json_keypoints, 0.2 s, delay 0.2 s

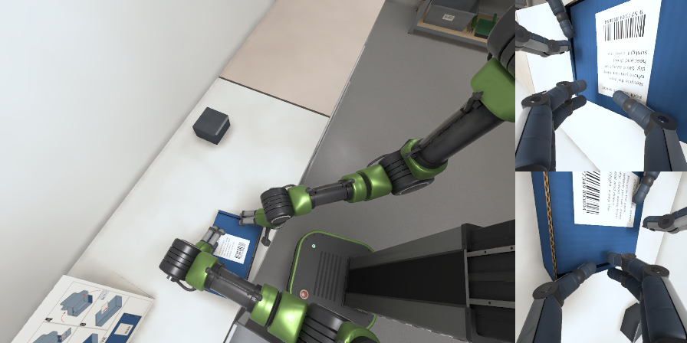R 472 -22 96, 64 13 -76, 75 14 65, 14, tips 0 -16 145, 12 16 146, -12 15 146. L 551 62 105, -8 -63 -77, 12 77 -63, 34, tips 0 24 145, 12 -27 147, -12 -27 146. Base. Camera 355 139 903, 16 -39 -91, -96 -29 -4
{"right": {"points": [395.7, -37.4, 187.2, 459.3, -24.7, 84.9, 484.6, -20.0, 106.8], "thumb": [0.0, -15.6, 145.0], "index": [11.5, 15.6, 146.4], "middle": [-11.5, 15.2, 146.3]}, "left": {"points": [561.1, 136.8, 197.8, 554.6, 82.3, 87.7, 548.0, 40.9, 121.9], "thumb": [0.0, 24.4, 145.3], "index": [11.5, -26.7, 146.5], "middle": [-11.5, -26.7, 146.3]}, "base": [0.0, 0.0, 0.000]}

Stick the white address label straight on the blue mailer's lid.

{"right": {"points": [400.7, -60.3, 184.3, 459.1, -49.2, 77.6, 493.6, -42.6, 107.0], "thumb": [0.0, -27.6, 148.0], "index": [11.5, 15.7, 146.3], "middle": [-11.5, 15.2, 145.9]}, "left": {"points": [559.2, 139.1, 189.4, 553.2, 97.1, 69.3, 543.4, 31.3, 123.3], "thumb": [0.0, 56.3, 146.3], "index": [11.5, -27.5, 146.5], "middle": [-11.5, -26.8, 146.3]}, "base": [0.1, 0.1, 0.000]}
